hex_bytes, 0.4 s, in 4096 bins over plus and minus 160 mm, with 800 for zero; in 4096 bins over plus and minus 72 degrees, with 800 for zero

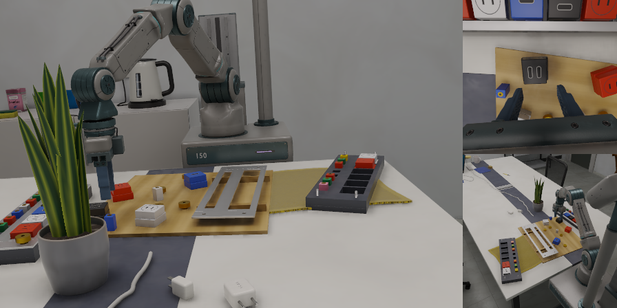R -285 283 994, 0 100 0, -12 0 99, 55. Base. Camera 355, -2 22 98, 100 7 0

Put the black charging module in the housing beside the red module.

90E7C48508047FF82D7F8800800800
